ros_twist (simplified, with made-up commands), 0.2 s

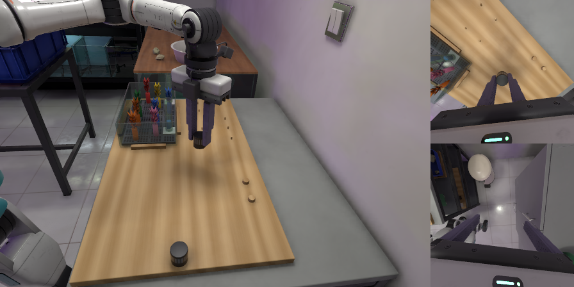R 460 -420 233, 0 0 -100, 0 -100 0, 128. L 484 307 124, 1 0 -100, 89 -46 1, 31. Base. Camera 542 -206 486, -3 81 -59, 100 8 6

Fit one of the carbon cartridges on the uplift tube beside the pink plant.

right_twist: {linear: {x: 0.000, y: 0.000, z: 0.000}, angular: {x: 0.00, y: 0.00, z: 0.00}}
right_gripper: {position: 0.128}
left_twist: {linear: {x: -0.127, y: 0.167, z: 0.094}, angular: {x: 0.00, y: 0.00, z: 0.00}}
left_gripper: {position: 0.000}
cmd_vel: {linear: {x: 0.000, y: 0.000}, angular: {z: 0.00}}
